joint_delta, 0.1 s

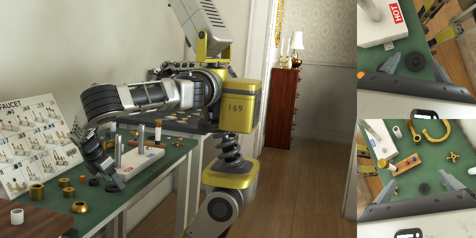R joints 117 75 -124 73 -47 79 -85, 452 -437 186, 15 54 -83, 96 -26 0, 110. L joints 89 68 -121 115 -66 55 -90, 295 209 29, -27 -48 -83, -87 50 0, 80. Torso joints 402. Base. Camera -290 1269 502, 32 -92 -20, -94 -34 6

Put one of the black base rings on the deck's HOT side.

R500500500500500501500500 L506484472488507481491500 B500500500
